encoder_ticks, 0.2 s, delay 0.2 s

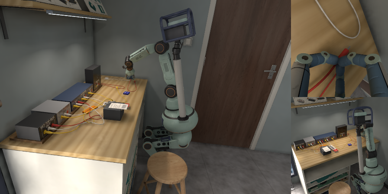R joints 21 1 110 -36 51 155, 398 -274 42, -2 -56 -83, -88 -38 28, 1, tips 0 -10 132, 5 3 129, -8 6 133. Torso joints 18. Base. Camera 155 1435 569, 4 -92 -39, -99 -7 7
2282,2062,3295,1636,2630,3809,1,0,-10,132,5,3,129,-8,6,133,18,0,0,2048

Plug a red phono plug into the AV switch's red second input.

2277,2057,3293,1637,2635,3805,0,0,-1,126,-3,-1,124,4,-3,123,18,0,0,2048
